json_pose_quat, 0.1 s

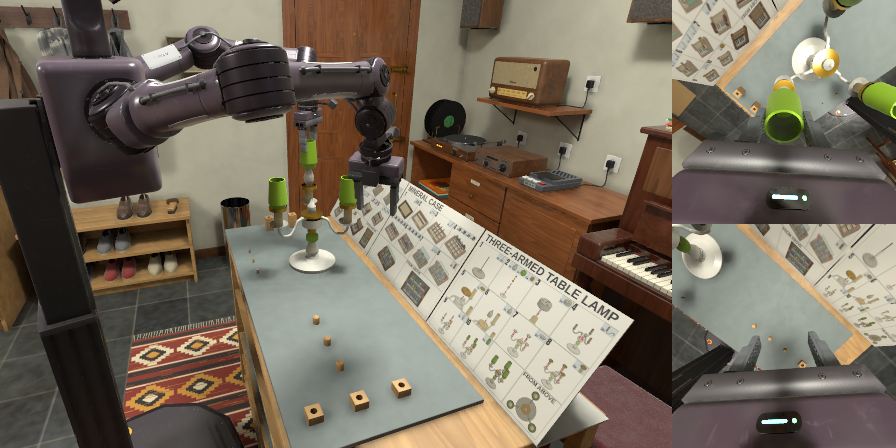R 531 -363 370, 17 12 -98, 54 -84 -1, 68. L 647 150 386, 0 1 -100, -86 -52 0, 51. Base. Camera -22 -1033 714, 50 76 -41, 84 -55 1
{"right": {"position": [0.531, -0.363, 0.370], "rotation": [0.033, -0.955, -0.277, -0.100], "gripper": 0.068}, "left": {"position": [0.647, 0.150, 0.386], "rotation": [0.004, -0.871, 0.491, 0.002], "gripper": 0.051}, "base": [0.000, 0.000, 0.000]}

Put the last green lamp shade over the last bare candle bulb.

{"left": {"position": [0.646, 0.151, 0.364], "gripper": 0.042}}
